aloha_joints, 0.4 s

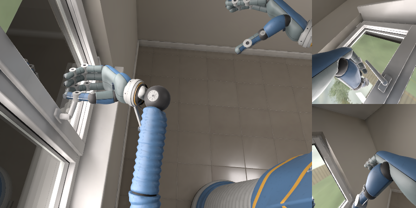R joints 146 43 50 136 33 59 -13, 671 -94 1664, 59 64 -49, 80 -53 27, 154, tips 26 -17 196, 37 167 199, 7 168 200, -22 168 194. L joints 70 45 121 100 7 79 135, 884 492 1553, 52 85 3, -77 45 45, 20, tips 27 -52 198, 37 -98 200, 7 -98 199, -22 -99 194. Torso joints 615. Camera 393 571 2264, 33 -34 -88, -66 -75 4
[1.227, 0.791, 2.115, 1.739, 0.125, 1.383, 2.353, 0.13, 0.027, -0.052, 0.198, 0.037, -0.098, 0.200, 0.007, -0.098, 0.199, -0.022, -0.099, 0.194, 2.545, 0.747, 0.881, 2.369, 0.569, 1.027, -0.226, 1.00, 0.026, -0.017, 0.196, 0.037, 0.167, 0.199, 0.007, 0.168, 0.200, -0.022, 0.168, 0.194, 0.615]

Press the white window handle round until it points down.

[1.209, 0.804, 2.075, 1.738, 0.111, 1.375, 2.318, 0.13, 0.027, -0.052, 0.198, 0.037, -0.098, 0.200, 0.007, -0.098, 0.200, -0.022, -0.098, 0.193, 2.545, 0.746, 0.881, 2.368, 0.569, 1.027, -0.226, 1.00, 0.026, -0.017, 0.196, 0.037, 0.167, 0.199, 0.007, 0.168, 0.200, -0.022, 0.168, 0.194, 0.615]
